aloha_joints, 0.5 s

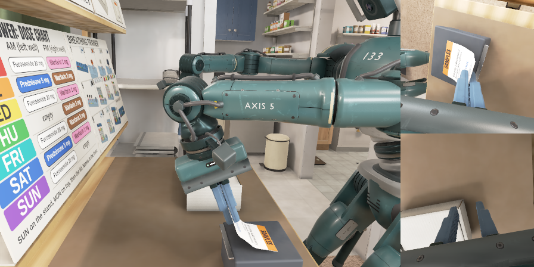R joints 93 30 -93 76 90 -81 47, 577 -153 157, 13 6 -99, 0 -100 -6, 30. L joints 87 42 -89 64 97 -107 113, 501 333 131, -37 0 -93, 93 2 -37, 0. Torso joints 378. Base. Camera 596 795 387, -8 -97 -24, -100 7 3
[1.510, 0.740, -1.561, 1.111, 1.688, -1.876, 1.977, 0.00, 1.626, 0.527, -1.628, 1.331, 1.574, -1.418, 0.813, 0.28, 0.378, 0.000, 0.000, 0.000]

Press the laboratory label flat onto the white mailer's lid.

[1.753, 0.852, -1.742, 1.335, 1.876, -1.906, 2.080, 0.00, 1.628, 0.526, -1.637, 1.330, 1.578, -1.411, 0.813, 0.28, 0.379, 0.000, 0.000, 0.000]
